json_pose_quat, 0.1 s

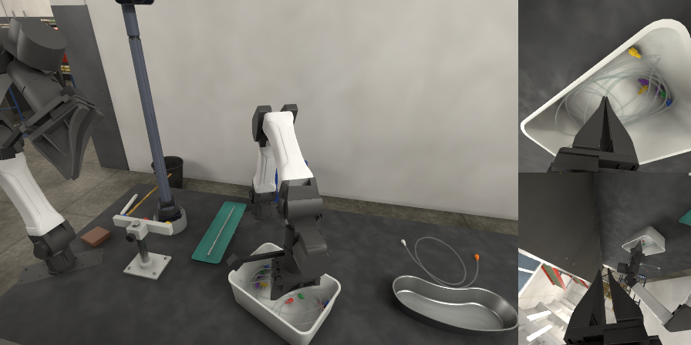R 280 -145 375, 65 39 -65, -76 38 -53, 11. L 405 182 51, 7 -5 -100, -93 35 -8, 1. Camera 777 -7 602, -81 33 -49, 38 92 0
{"right": {"position": [0.280, -0.145, 0.375], "rotation": [0.415, -0.555, 0.720, -0.047], "gripper": 0.011}, "left": {"position": [0.405, 0.182, 0.051], "rotation": [0.014, -0.569, 0.821, -0.041], "gripper": 0.001}}

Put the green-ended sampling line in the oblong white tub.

{"right": {"rotation": [0.415, -0.554, 0.720, -0.047]}, "left": {"position": [0.409, 0.181, 0.050], "rotation": [0.018, -0.580, 0.813, -0.046], "gripper": 0.000}}
